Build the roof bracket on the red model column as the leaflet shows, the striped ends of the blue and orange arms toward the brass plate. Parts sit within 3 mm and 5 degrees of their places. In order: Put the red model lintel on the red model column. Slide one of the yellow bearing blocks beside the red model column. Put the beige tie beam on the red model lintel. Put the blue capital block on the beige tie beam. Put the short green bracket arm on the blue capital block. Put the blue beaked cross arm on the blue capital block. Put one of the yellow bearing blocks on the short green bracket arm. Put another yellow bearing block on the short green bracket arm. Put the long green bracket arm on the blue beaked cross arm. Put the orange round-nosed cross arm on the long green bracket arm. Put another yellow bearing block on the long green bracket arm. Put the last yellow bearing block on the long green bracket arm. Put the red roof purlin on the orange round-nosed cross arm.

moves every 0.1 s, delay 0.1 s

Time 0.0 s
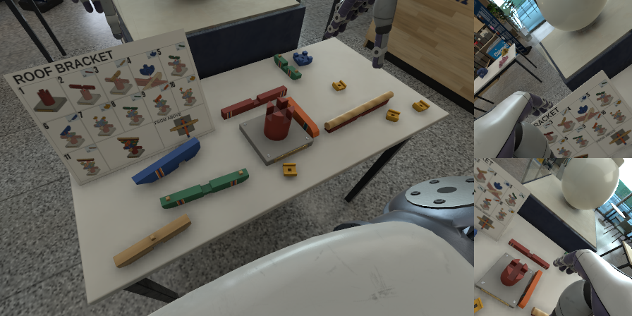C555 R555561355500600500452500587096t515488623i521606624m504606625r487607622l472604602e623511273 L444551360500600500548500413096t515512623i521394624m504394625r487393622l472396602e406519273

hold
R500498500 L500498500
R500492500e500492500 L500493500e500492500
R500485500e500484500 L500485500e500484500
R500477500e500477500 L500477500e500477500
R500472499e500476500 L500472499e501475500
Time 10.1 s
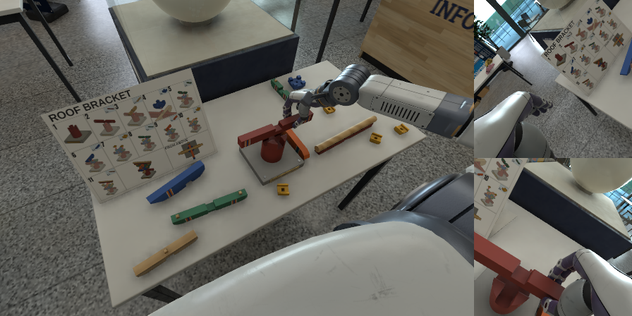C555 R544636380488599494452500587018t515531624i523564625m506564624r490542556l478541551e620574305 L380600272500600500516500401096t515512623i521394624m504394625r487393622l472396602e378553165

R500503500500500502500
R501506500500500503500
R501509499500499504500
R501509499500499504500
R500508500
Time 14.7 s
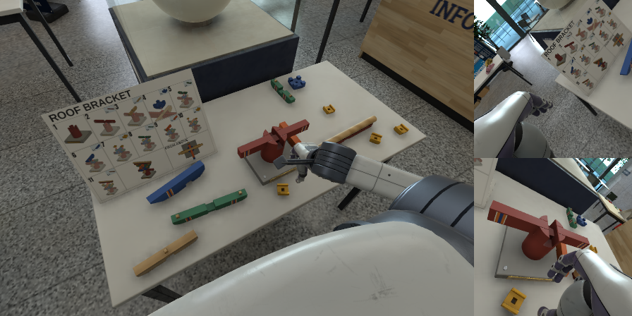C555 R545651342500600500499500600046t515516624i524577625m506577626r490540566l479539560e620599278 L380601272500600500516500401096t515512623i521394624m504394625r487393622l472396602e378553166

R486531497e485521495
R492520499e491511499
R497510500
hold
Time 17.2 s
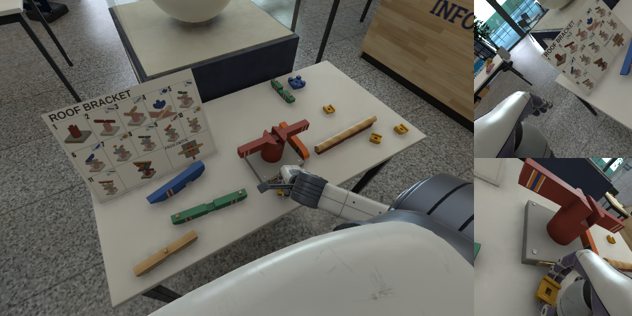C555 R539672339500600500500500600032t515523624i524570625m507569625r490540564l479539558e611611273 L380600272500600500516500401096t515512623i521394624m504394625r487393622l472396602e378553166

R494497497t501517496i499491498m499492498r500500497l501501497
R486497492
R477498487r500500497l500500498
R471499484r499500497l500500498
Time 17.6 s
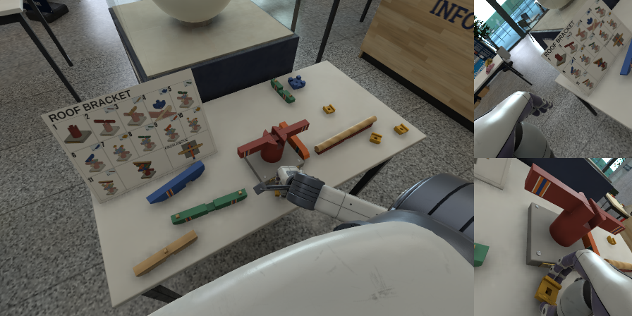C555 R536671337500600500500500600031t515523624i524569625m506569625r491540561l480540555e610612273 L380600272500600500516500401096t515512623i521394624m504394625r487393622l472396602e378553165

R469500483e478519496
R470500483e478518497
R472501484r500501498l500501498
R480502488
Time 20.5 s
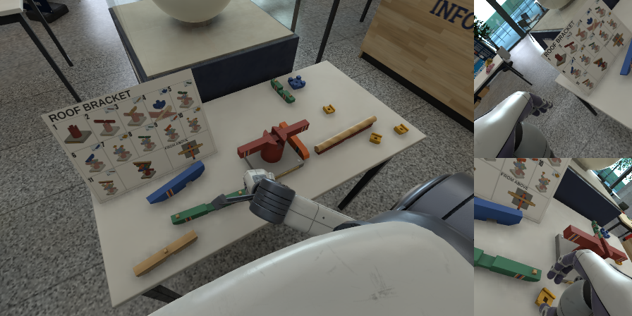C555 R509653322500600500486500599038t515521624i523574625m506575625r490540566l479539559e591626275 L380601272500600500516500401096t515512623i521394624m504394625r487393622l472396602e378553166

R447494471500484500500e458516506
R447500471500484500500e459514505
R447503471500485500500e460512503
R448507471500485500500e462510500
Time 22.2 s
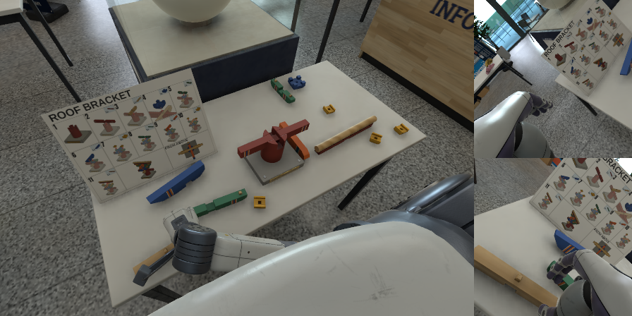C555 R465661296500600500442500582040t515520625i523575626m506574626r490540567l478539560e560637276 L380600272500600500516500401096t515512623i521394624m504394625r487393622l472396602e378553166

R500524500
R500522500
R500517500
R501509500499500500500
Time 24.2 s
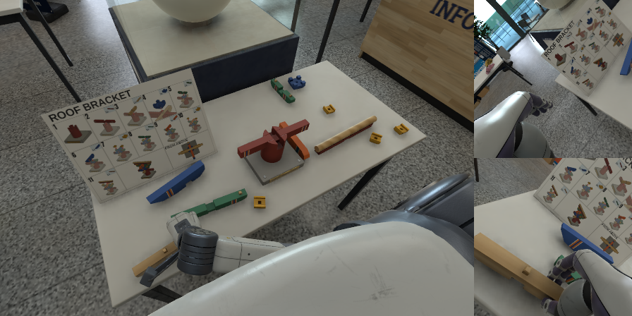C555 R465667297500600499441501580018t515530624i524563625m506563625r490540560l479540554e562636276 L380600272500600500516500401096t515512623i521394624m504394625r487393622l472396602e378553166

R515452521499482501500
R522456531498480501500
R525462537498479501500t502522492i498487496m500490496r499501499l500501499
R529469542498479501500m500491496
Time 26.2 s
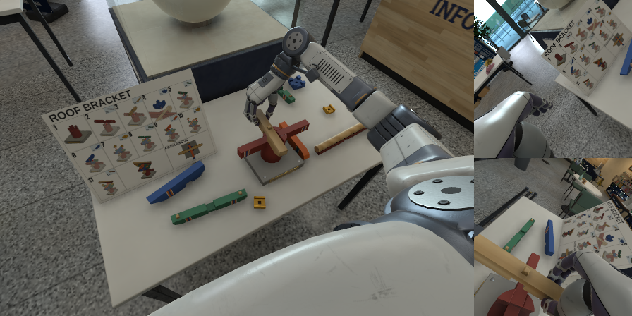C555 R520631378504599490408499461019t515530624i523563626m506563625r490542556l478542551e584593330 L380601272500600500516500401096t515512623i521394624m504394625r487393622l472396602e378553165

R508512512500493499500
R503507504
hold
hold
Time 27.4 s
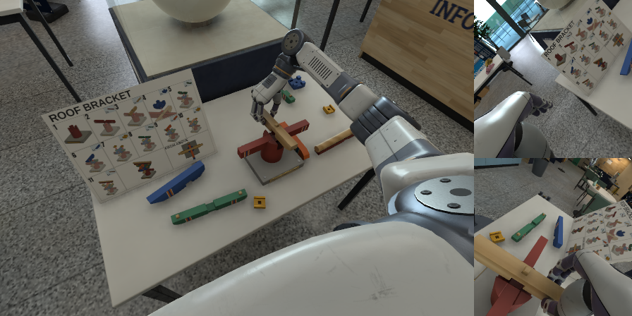C555 R524638385507599489413501452019t515530624i523563626m506563625r490542556l478542551e577592334 L380601272500600500516500401096t515512623i521394624m504394625r487393622l472396602e378553166

R500506500
R501505499502500500500
R501504499503500501500
R501502499504500502500
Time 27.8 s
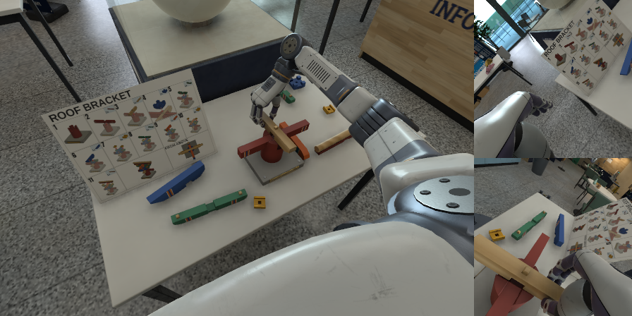C555 R524641385507599491412501452019t515530624i523563626m506563625r490542556l478542551e576593333 L380601272500600500516500401096t515512623i521394624m504394625r487393622l472396602e378553165

R500501499504500503500
hold
hold
hold
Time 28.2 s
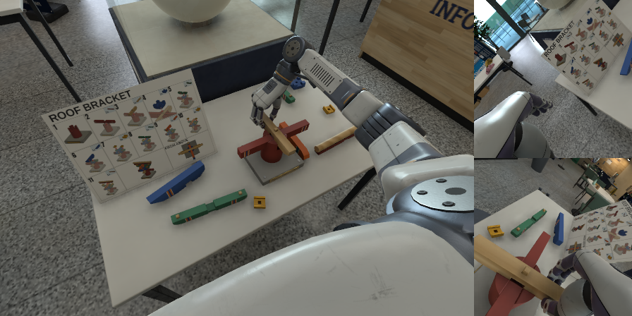C555 R524641385504600495412501452019t515530624i523563626m506563625r490542556l478542551e579594331 L380601272500600500516500401096t515512623i521394624m504394625r487393622l472396602e378553166

R500502500
R500505500
R500509499
R501512499
R500511500
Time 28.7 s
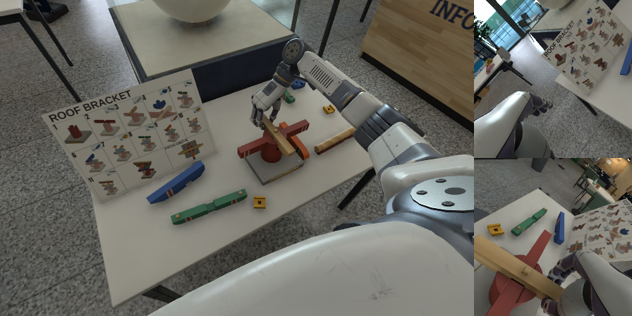C555 R524644384504600495412501452019t515530624i523563626m506563625r490542556l478542551e579595331 L380601272500600500516500401096t515512623i521394624m504394625r487393622l472396602e378553166

R500509500
R500505500
Rt502517495i499491497m499493498
Rt501506498i500497499m500498499
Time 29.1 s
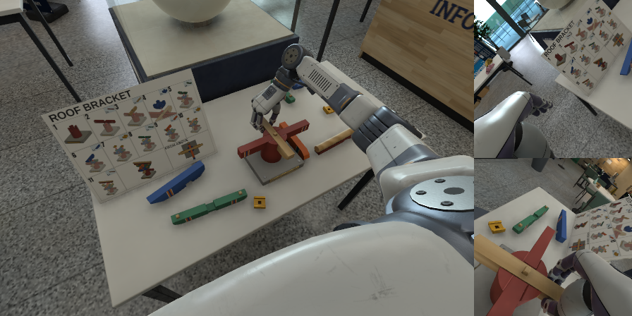C555 R524647384504600495412501452019t515530624i523563626m506563625r490542556l478542551e578596331 L380601272500600500516500401096t515512623i521394624m504394625r487393622l472396602e378553165

Rt500499500i500501500m500501500
Rt500497500i500503500m500503500
Rt500495500i500505500m500505500
Rt500494500i500508500m500507500r500500503l501498502
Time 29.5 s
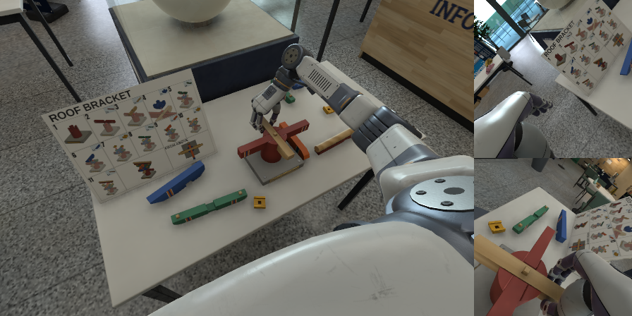C555 R524647385504600495412501452024t515527624i523566626m506566625r490542556l478542551e578596331 L380601272500600500516500401096t515512623i521394624m504394625r487393622l472396602e378553166

Ri500505500m500505500r500499504l501497503
Rt500498500r500498507l500498505
hold
R500496500r500499504l500500502
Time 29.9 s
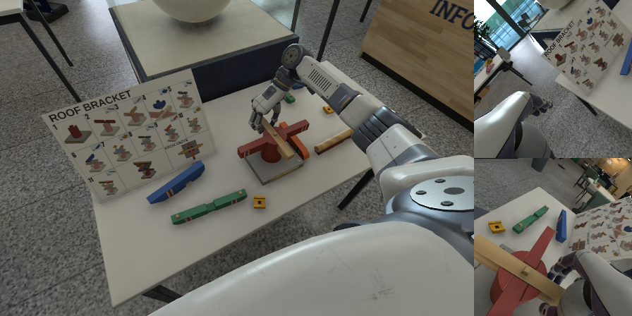C555 R524647385504600495412501452035t515522624i523571626m506571625r490540562l479539555e578596331 L380601272500600500516500401096t515512623i521394624m504394625r487393622l472396602e378553166

R500490500t500499500i500501499m500501500r500500502l500500502
R500479500500501500500r500500502
R500472500500502500500t500494500i500506500m500506500
R502469501500506500500t501492500i500508500m500508500l501500502
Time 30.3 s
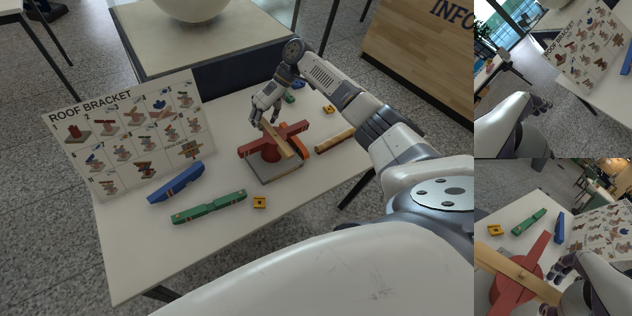C555 R524641384504600495412501452036t514521624i523572625m506573625r490540565l478539558e579595331 L380601272500600500516500401096t515512623i521394624m504394625r487393622l472396602e378553165

R505471502500510500500t501494500i500506500m500506500
R509475504500515500500t500487500i500512500m500512500
R513479507500519500500t500495500i500505500m500505500
R517485509501521500500t500490500i500510500m500510500
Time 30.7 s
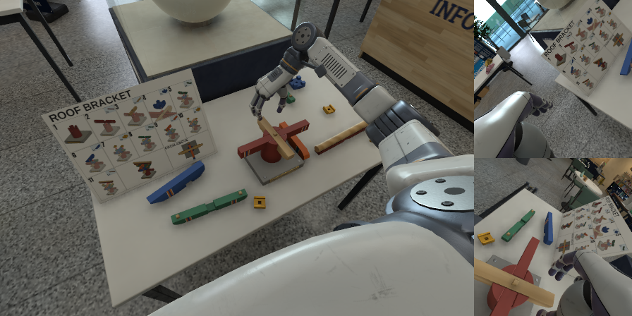C555 R526631386503600494406501466060t515510624i523584625m506584625r490540566l479539559e584592331 L380601272500600500516500401096t515512623i521394624m504394625r487393622l472396602e378553166

R520490510501520501500
R523495511501520501500
R523498512500520500500
R523501512501520500500
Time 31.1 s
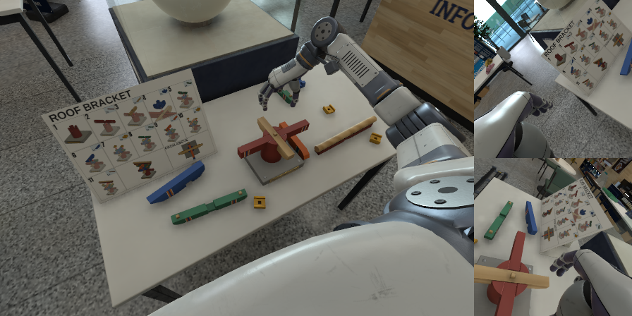C555 R534627390501600495400501493074t515503624i523591625m506591625r490540566l479539559e592590327 L380601272500600500516500401096t515512623i521394624m504394625r487393622l472396602e378553166

R523503512501521500500
R524505512501521500500
R523505511501520500500
R522507511501520500500
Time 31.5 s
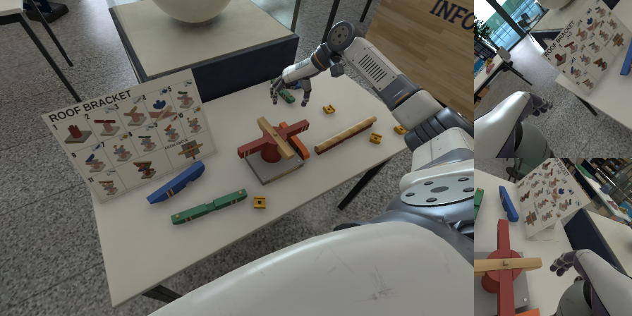C555 R543628395500600495402501521074t515503624i523591625m506591625r490540566l479539559e600588322 L380601272500600500516500401096t515512623i521394624m504394625r487393622l472396602e378553166

R522508511501520500500e516493489
R521509511500520500500
R522510511500520499500
R521512511501521499500
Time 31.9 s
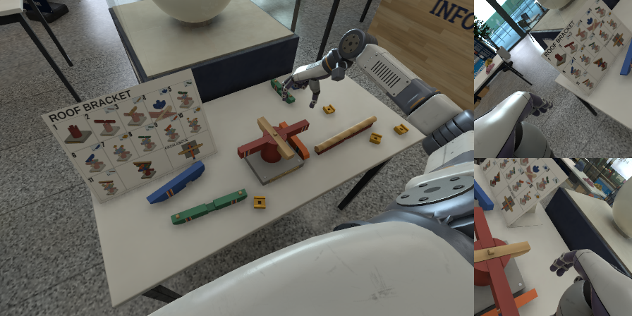C555 R551631399498600496412501547074t515503624i523591625m506591625r490540566l479539559e605586318 L380601272500600500516500401096t515512623i521394624m504394625r487393622l472396602e378553166

R521512511501521500500
R519513510501520500500
R519514510501520499500
R518516509501520499500
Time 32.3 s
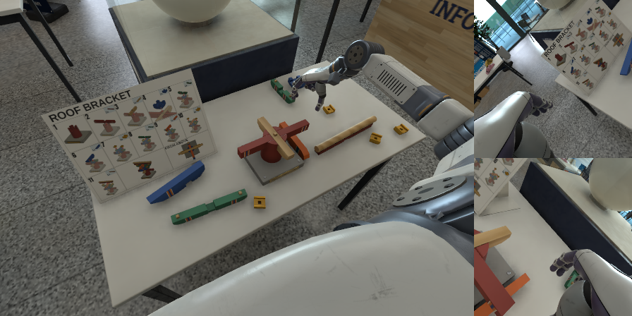C555 R559636404498600497428500569074t515503624i523591625m506591625r490540566l479539559e609585315 L380601272500600500516500401096t515512623i521394624m504394625r487393622l472396602e378553166

R518517509501520499500
R516518508501520500500
R514520507501520499500
R511521506500520499500
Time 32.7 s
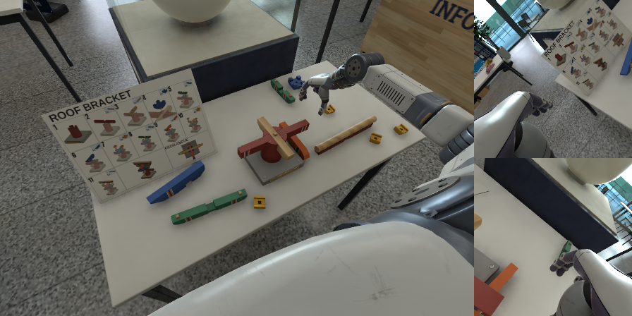C555 R566643407498600499449500586074t515503624i523591625m506591625r490540566l479539559e611586312 L380601272500600500516500401096t515512623i521394624m504394625r487393622l472396602e378553166

R508520505500518499500
R505516503501514500500
R503511501501509500500
R501506500500505500500
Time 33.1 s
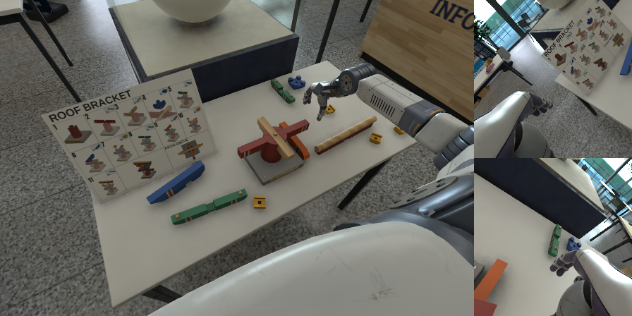C555 R569650409498600499470500595074t515503624i523591625m506591625r490540566l479539559e610589311 L380601272500600500516500401096t515512623i521394624m504394625r487393622l472396602e378553165

hold
hold
hold
B500498501
B500492506
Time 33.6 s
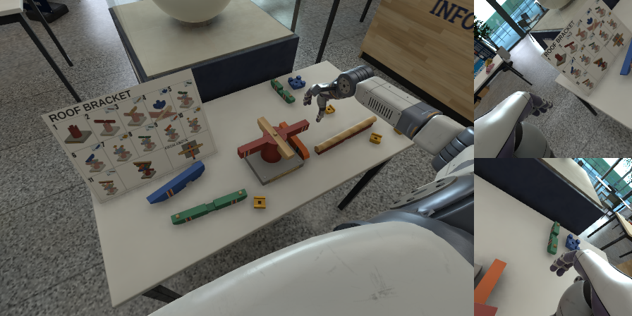C555 R569651409498600499472500596074t515503624i523591625m506591625r490540566l479539559e609590311 L380601272500600500516500401096t515512623i521394624m504394625r487393622l472396602e378553165

B500483512
B500473519
R502502501500500500500 B499463525
B498455531
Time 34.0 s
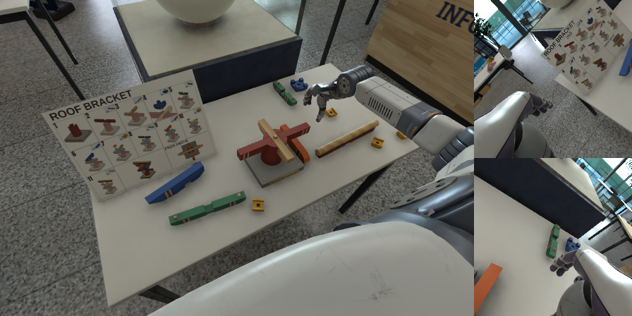C555 R570650409499600499472500596074t515503624i523591625m506591625r490540566l479539559e610590312 L380601272500600500516500401096t515512623i521394624m504394625r487393622l472396602e379553166

B498448536
B496442540
B493437543
B491433546
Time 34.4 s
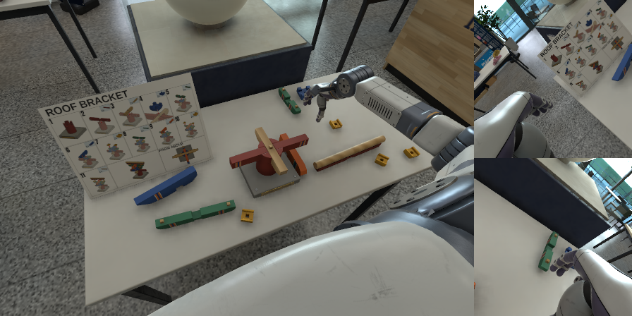C555 R569651409499600499472500596074t515503624i523591625m506591625r490540566l479539559e610590311 L380601272500600500516500401096t515512623i521394624m504394625r487393622l472396602e378553166

R502500500 B489431548
B486430549
B483432548
B481433548
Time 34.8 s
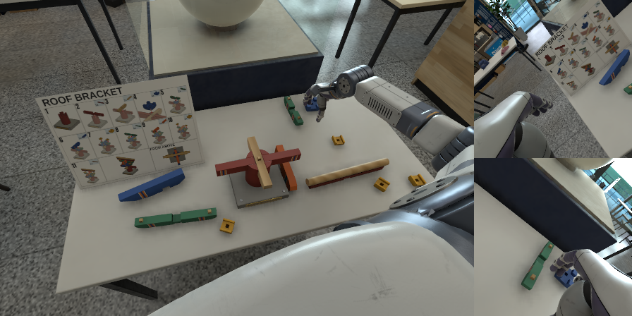C555 R569651409499600499472500596074t515503624i523591625m506591625r490540566l479539559e609590311 L380601272500600500516500401096t515512623i521394624m504394625r487393622l472396602e377553165

B480437545
B479441542
B480448538
B481454535
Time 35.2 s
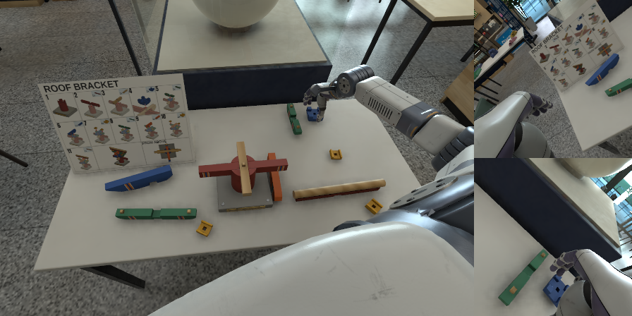C555 R569651409499600499472500596074t515503624i523591625m506591625r490540566l479539559e609590311 L380600272499600500516500401096t515512623i521394624m504394625r487393622l472396602e377553165

B482463530
B485470524
B489478517
B492487511
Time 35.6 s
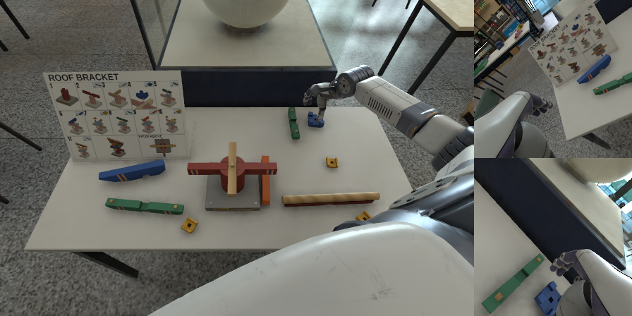C555 R569651409498600499472500596074t515503624i523591625m506591625r490540566l479539559e609590312 L380600272499600500516500401096t515512623i521394624m504394625r487393622l472396602e377553166

hold
hold
hold
hold
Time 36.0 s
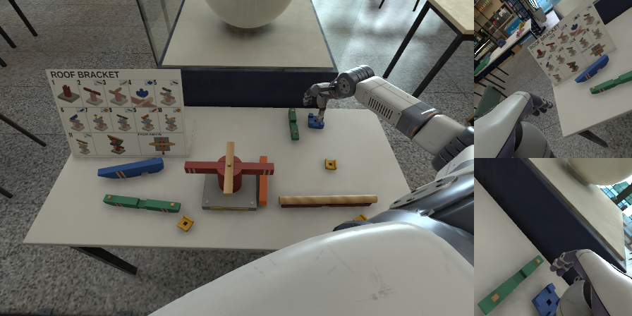C555 R569651409498600499472500596074t515503624i523591625m506591625r490540566l479539559e609590311 L380601272499600500516500401096t515512623i521394624m504394625r487393622l472396602e377553166

hold
hold
hold
hold
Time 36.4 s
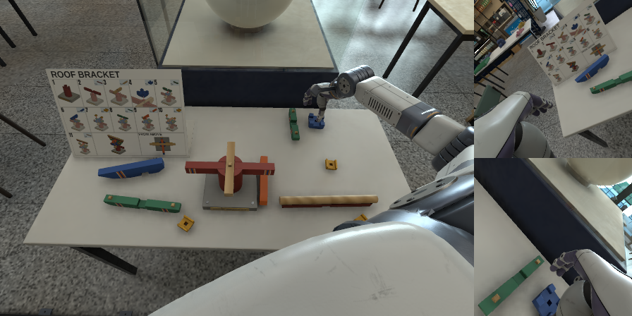C555 R569651409498600499472500596074t515503624i523591625m506591625r490540566l479539559e609590311 L380601272500600500516500401096t515512623i521394624m504394625r487393622l472396602e377553166

hold
hold
hold
R502501501500502500500
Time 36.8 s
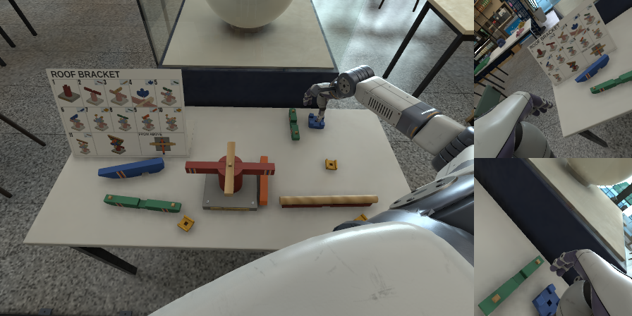C555 R569651409499600499472500596074t515503624i523591625m506591625r490540566l479539559e609590311 L380601272500600500516500401096t515512623i521394624m504394625r487393622l472396602e378553166

R504502502500505500500
R507504505500509500500
R510506507500512499500
R513508509500515499500
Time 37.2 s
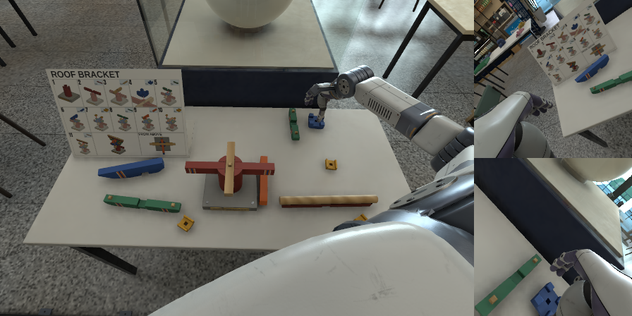C555 R571652410498600500478500598074t515503624i523591625m506591625r490540566l479539559e609590311 L380601272500600500516500401096t515512623i521394624m504394625r487393622l472396602e378553166

R514510508500517499500
R514511509501518499500
R512512508501517499500
R510513507500514499500
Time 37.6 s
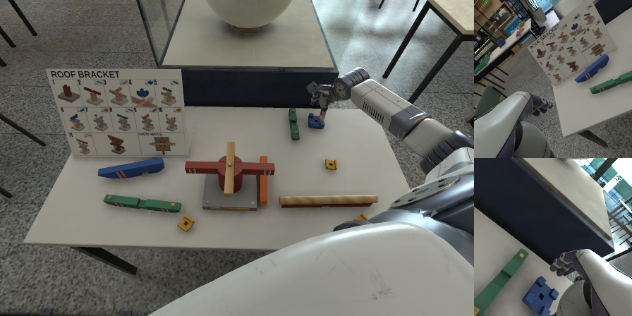C555 R576655413499600500500500600074t515503624i523591625m506591625r490540566l479539559e606594312 L380601272500600500516500401096t515512623i521394624m504394625r487393622l472396602e378553166

R507514505500510500500
R504513502500506500500
R502511501 L500500499
hold
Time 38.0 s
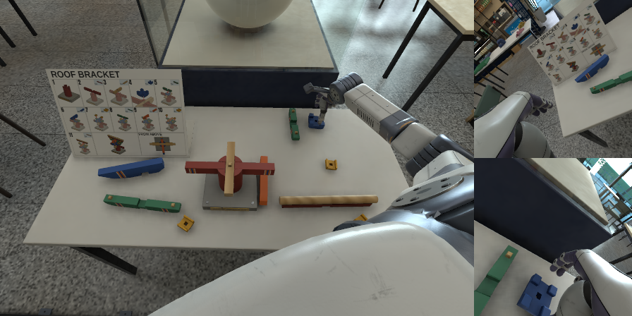C555 R579661415499600500515500599074t515503624i523591625m506591625r490540566l479539559e602598313 L380601272500600500516500401096t515512623i521394624m504394625r487393622l472396602e378553165

R500502500
hold
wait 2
R500504500
R500509500
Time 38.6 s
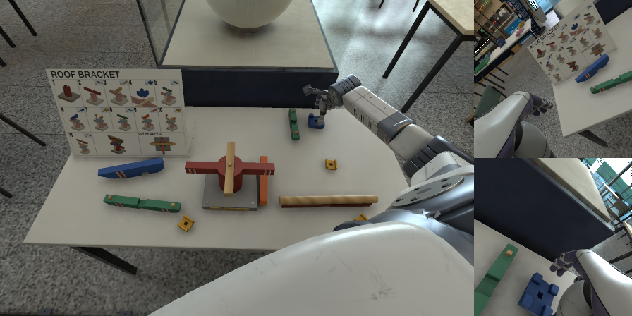C555 R579662415500600500515500599074t515503624i523591625m506591625r490540566l479539559e601598313 L380601272500600500516500401096t515512623i521394624m504394625r487393622l472396602e378553165

R500517500
R500521500500501499500
R500519500
R499514500
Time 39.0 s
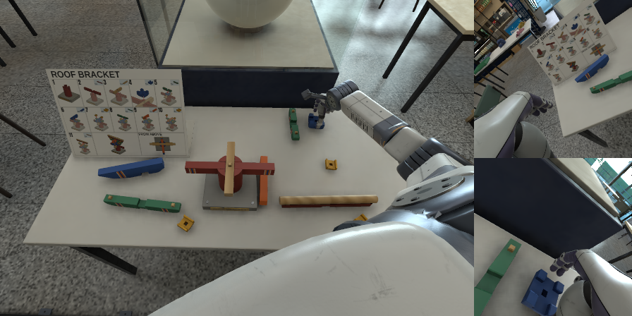C555 R579667415500600500516500599074t515503624i523591625m506591625r490540566l479539559e599601314 L380601272500600500516500401096t515512623i521394624m504394625r487393622l472396602e378553165

R500507500
hold
hold
Rt500507500i500493500m500494500
